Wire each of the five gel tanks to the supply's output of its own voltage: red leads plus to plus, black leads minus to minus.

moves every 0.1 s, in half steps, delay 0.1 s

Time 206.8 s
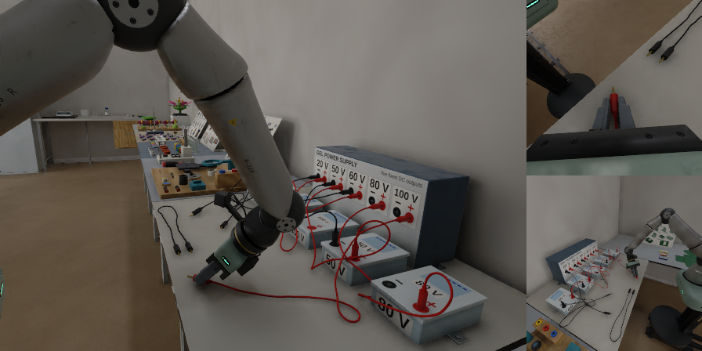C515 R472590391436573522532500595012e465477340

R527470520497496479500
R537474527497494472500
R543480533496492466500
R546482535494494465500
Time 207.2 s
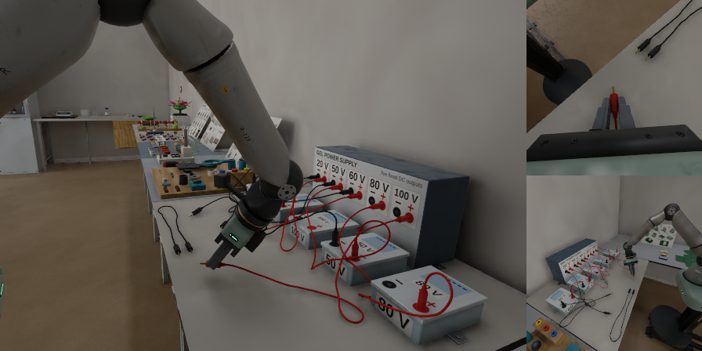C515 R479584396451585517527496596012e459470344

R547482534495494463500
R547480534495492463500
R547480534495494463500
R548482536495494463500
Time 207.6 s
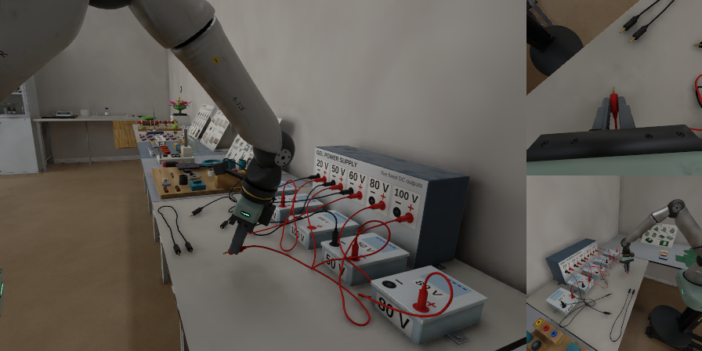C515 R490580404475596512521493598012e452465352

R549482535495492463500
R548482536495492463500
R546482535495494463500
R547482534494494462500
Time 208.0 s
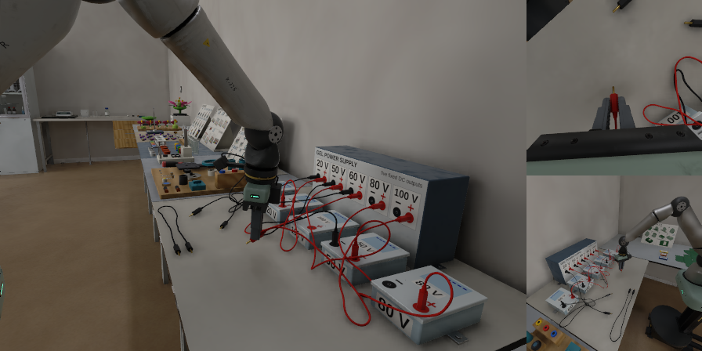C515 R501576412502600508513492599012e445462359

R547482534494494462500
R547482534495492463500
R547482534495492463500
R546484535495494463500
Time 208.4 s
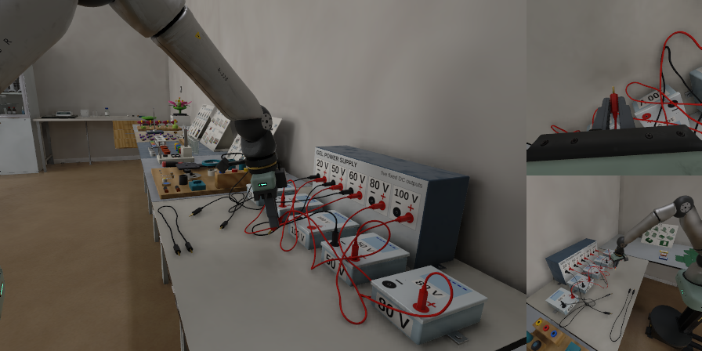C515 R511572419529595505506493600012e439462369

R547486538495494463500
R548488536494494462500
R548492536494494462500
R547496538495492463500
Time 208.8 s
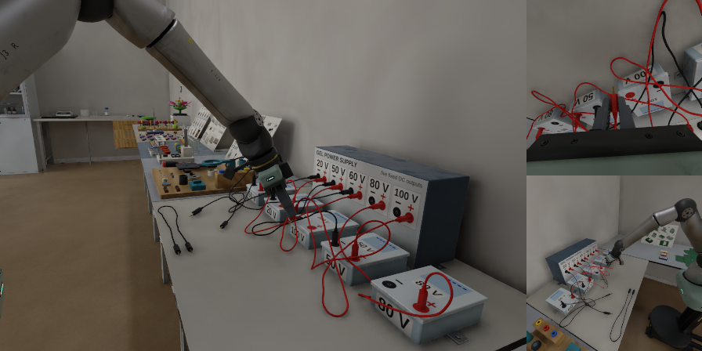C515 R522569428554584503499497600012e431466382

R543502533496494466500
R537506527497496472500e469546566
R530512520497496479500e480542549
R524518511499498487500e490536537
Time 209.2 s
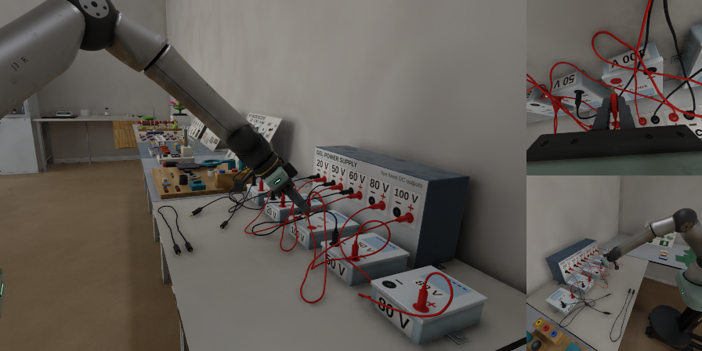C515 R530570434570571504494500600012e425475395

R513518506
R506514502
hold
hold
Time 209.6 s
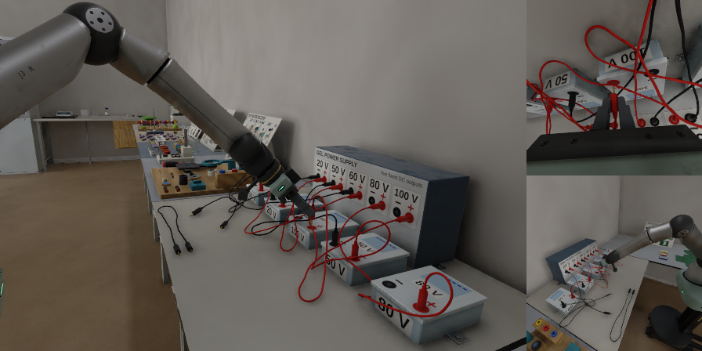C515 R532572435572569504494500600012e425479398

hold
hold
hold
R500492500
R500482500498500499500
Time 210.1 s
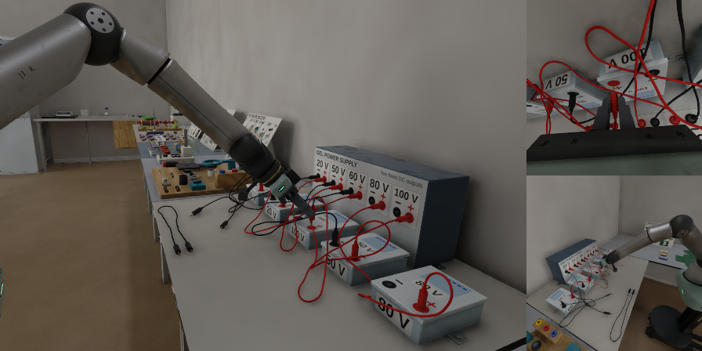C515 R532572435572569504494500600012e425478398

R498468499
R494460501
R484468499
R475484498498500499500
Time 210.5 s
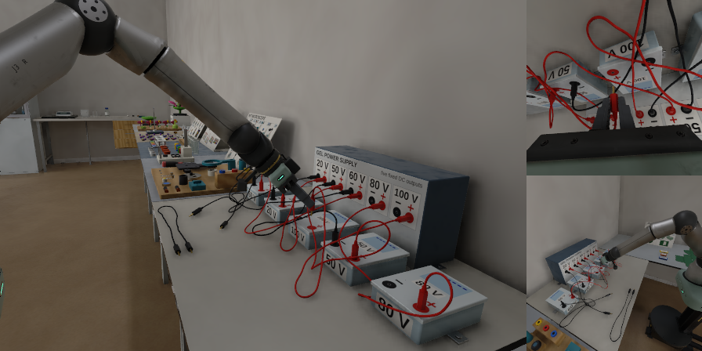C515 R530565435572569504494500600012e423473395

R475508498
R481530500
R497538501
R511534502
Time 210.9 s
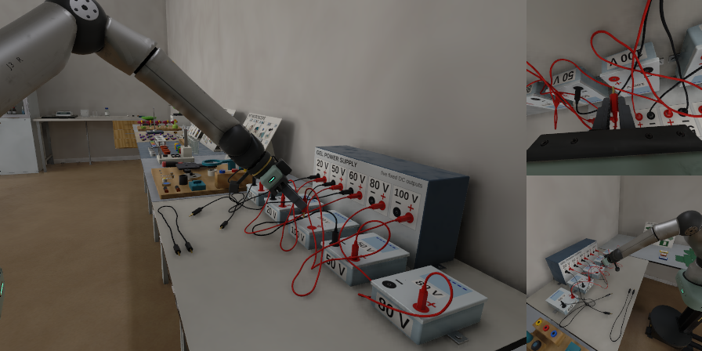C515 R527570435572569503494501600012e419476399

R522520503
R525508502
R521502502
R513500502
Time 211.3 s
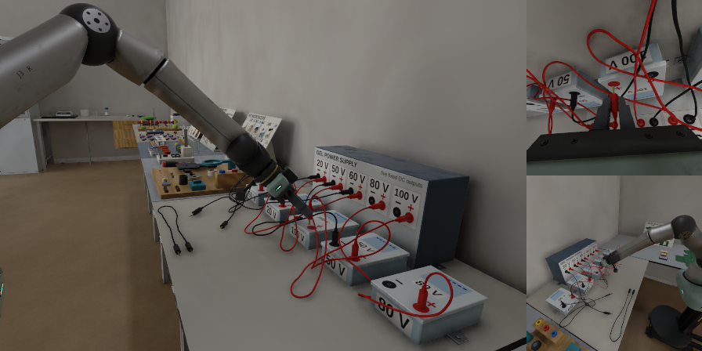C515 R531572435572569503494501600012e424479399

hold
hold
hold
R502504501
R502506501502500501500
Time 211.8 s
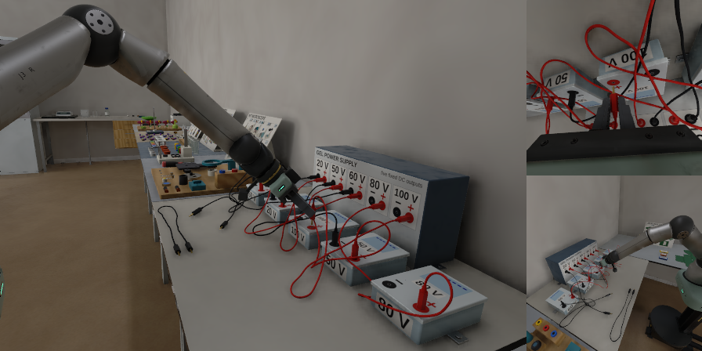C515 R532572435573569504494501600012e425479399

R499510502
R499510502
R499512502
R500510500
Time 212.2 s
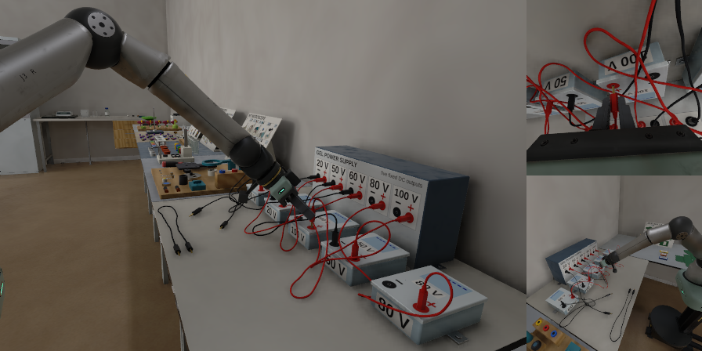C515 R532574435572569504494500600012e425481400

R500508500
hold
hold
R500508500
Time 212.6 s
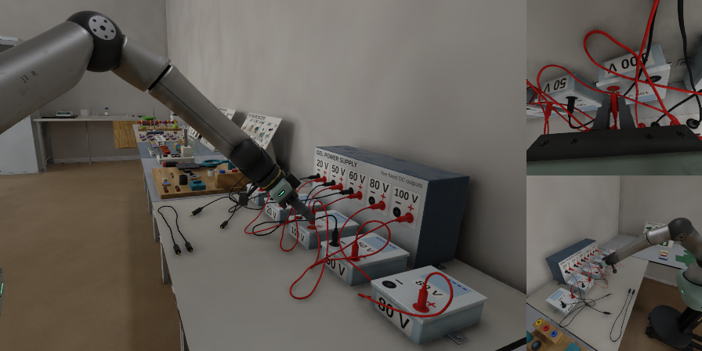C515 R532575435572569504494500600012e425481400

R500514500
R499520502
R497522501
R497522498
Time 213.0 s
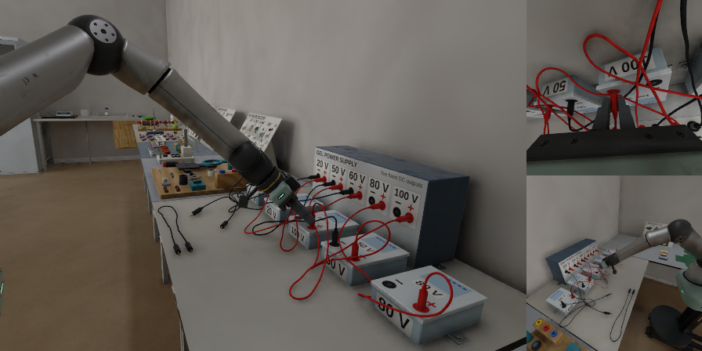C515 R532577435573568504494500600012e424483402

R497524498
R497524498
hold
R498512499
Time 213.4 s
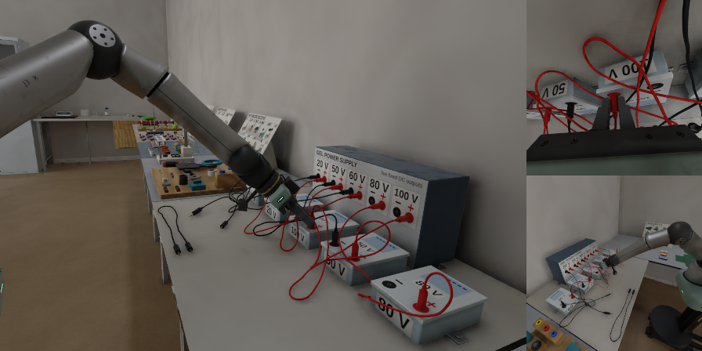C515 R532578435573568504494500600012e423484403

R498506499
R500500500
R500496500
hold
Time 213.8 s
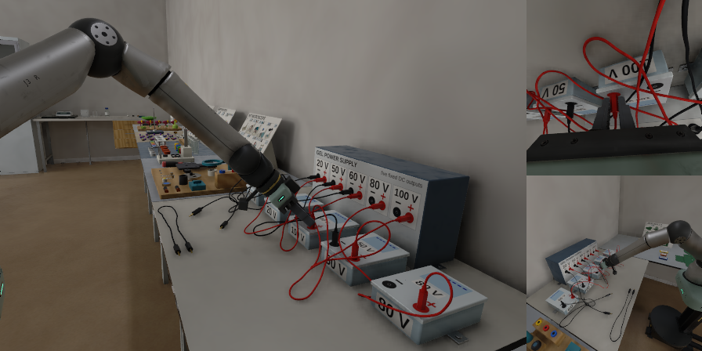C515 R532578435572569504494500600012e424483402

hold
R499496502501500498510
R499496502501500498506
hold
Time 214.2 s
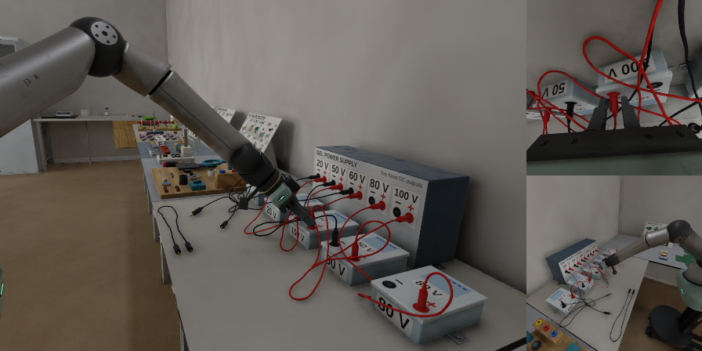C515 R532578436573569504494500600018e424483402

hold
R498498499
R491492499
R483486501499498502500
R472480506497494505503
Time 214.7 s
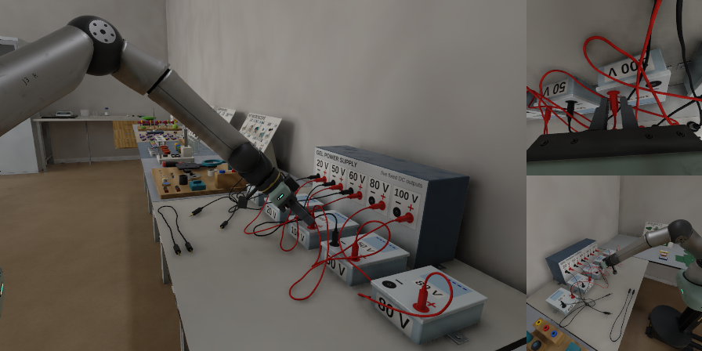C515 R531577435572569504494500600018e423481401

R463480512492488509500
R457486517488484514500
R458492523485480519500
R458494527482476519500
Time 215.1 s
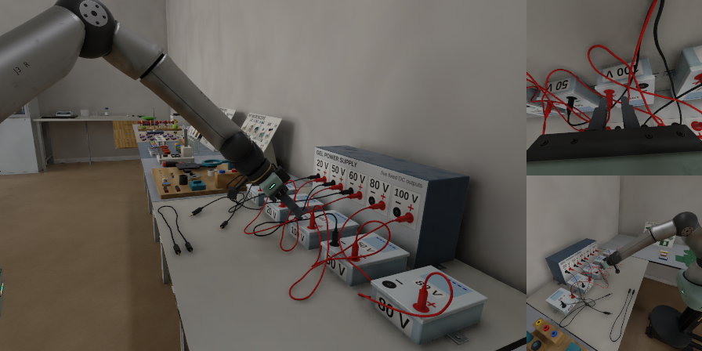C515 R522573438566575506484506598021e426473393

R458494530481474521500
R457494532483472522500
R458494530483474522500
R457496529483474522500
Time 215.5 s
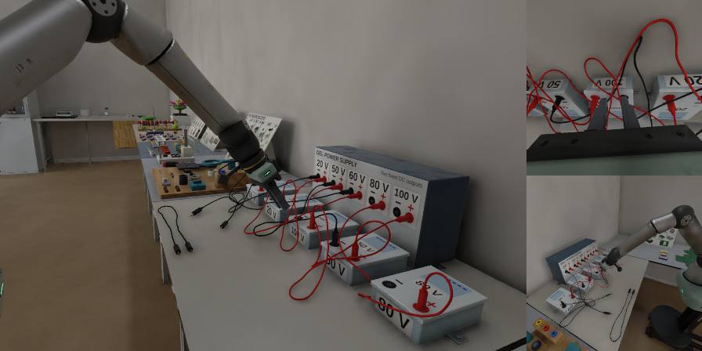C515 R513571445552585507463515591021e433470385

R455500528483474522500
R457504525483474522500
R459508526483474522500
R459514526481474521500
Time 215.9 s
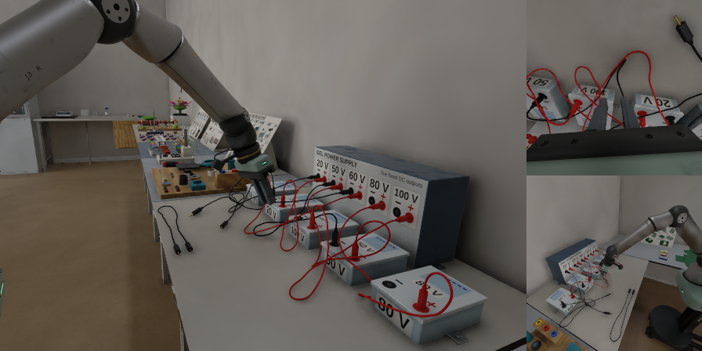C515 R503572451536593504442519579021e439473384

R458518523481474521500
R458522523483474522500
R461522522483474522500
R458522523481474521500
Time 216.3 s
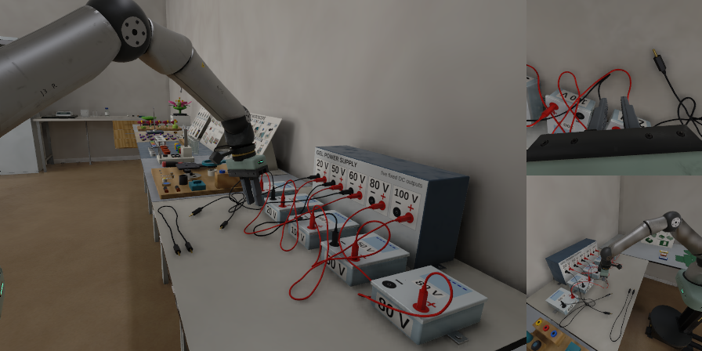C515 R494576456520598496425518563021e443481388

R457522525482474519500
R458522523484474521500
R458524523483474522500
R458524523481474521500
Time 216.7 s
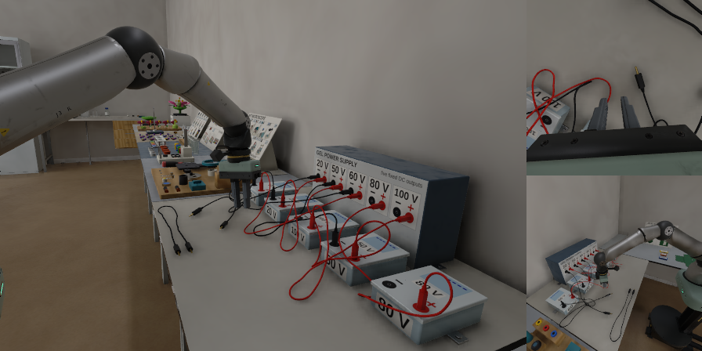C515 R485580462505599485411511544021e444493395

R462522521482474519500
R465518520486478517500
R474514514488484514500
R483510508492488509500
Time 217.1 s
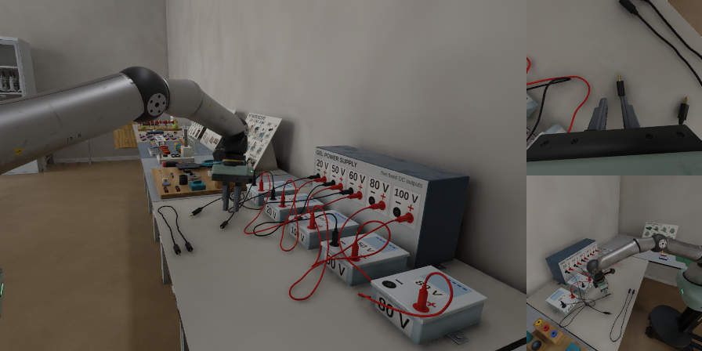C515 R477585466495596473404502526021e442508403

R491506503497494505500
R496502502499498502500
hold
hold
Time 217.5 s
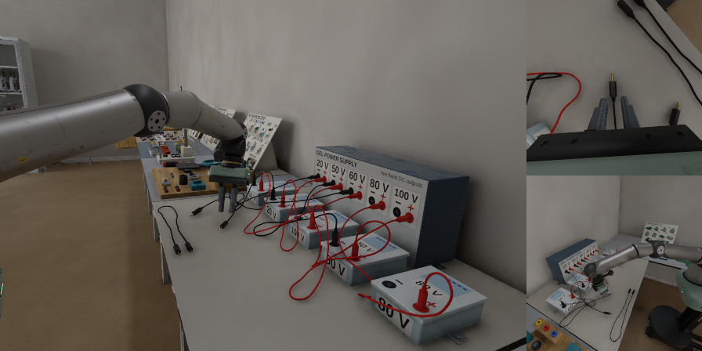C515 R475586467493595470402500522021e441511405

hold
R499504494500502500500
R499510487
R498516482500504500500
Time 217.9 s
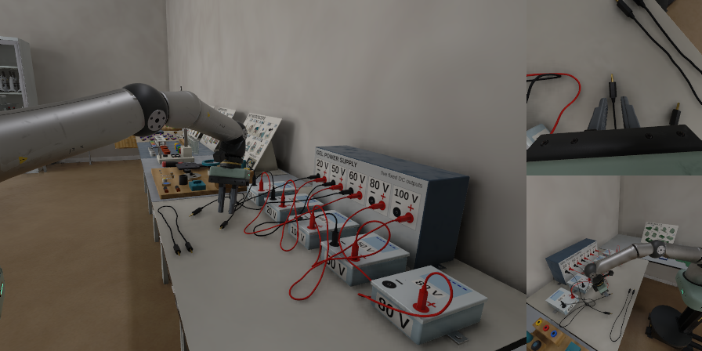C515 R475587466493595470403500523021e442509404

R497522479
R498526482500502500500
R499522490498502499500
R499518494
